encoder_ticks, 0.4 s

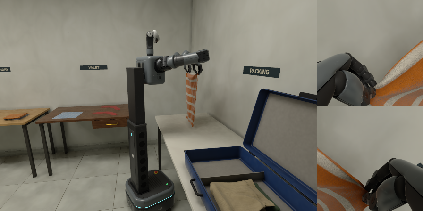R joints 80 75 -69 143 53 -95 101, 502 -133 587, 16 -6 -99, 95 -28 16, 0, tips 20 42 121, 25 61 126, 6 58 125, -13 51 121. L joints 48 62 -33 122 56 -73 38, 601 138 582, 15 -4 -99, -91 40 -15, 0, tips 18 -45 120, 25 -59 125, 6 -60 126, -13 -52 121. Torso joints 935. Base. Camera -735 -1499 723, 48 84 -25, 86 -50 -2
2958,2906,1268,3678,2656,966,3202,0,20,42,121,25,61,126,6,58,125,-13,51,121,2598,2750,1668,3431,2685,1216,2477,0,18,-45,120,25,-59,125,6,-60,126,-13,-52,121,935,0,0,2048

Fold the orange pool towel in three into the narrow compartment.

2958,2908,1269,3679,2656,966,3202,0,22,71,106,23,36,115,6,46,119,-13,51,121,2599,2750,1668,3431,2686,1215,2478,0,22,-71,106,23,-38,115,6,-46,119,-13,-51,121,935,0,0,2048
